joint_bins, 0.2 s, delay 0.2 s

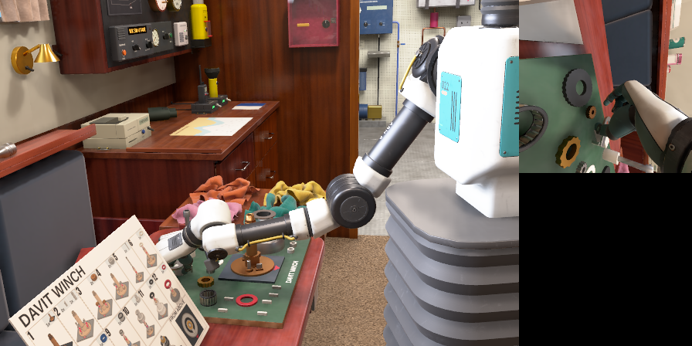R joints 28 5 52 -29 -39 -4, 605 -372 57, 7 -58 -81, 99 13 -1, 26, tips 15 19 125, 15 75 126, 7 44 74, -10 40 66, -22 39 59. Torso joints 405. Base. Camera 450 894 677, -5 -96 -28, -100 7 -4

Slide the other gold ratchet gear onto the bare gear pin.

128 128 128 128 128 128 68 128 128 128 128 128 128 128 128 128 128 128 128 128 128 128 128 128 128 128
